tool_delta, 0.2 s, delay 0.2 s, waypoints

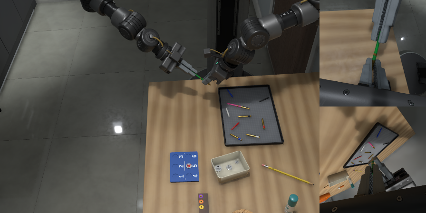R 29 959 988, 76 58 -30, 55 -34 76, 4. L 78 986 969, -53 82 21, 37 0 93, 6. Camera 1106, -8 75 65, 99 10 0

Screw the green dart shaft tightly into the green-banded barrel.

R500500499500500605497 L500500500500500500494
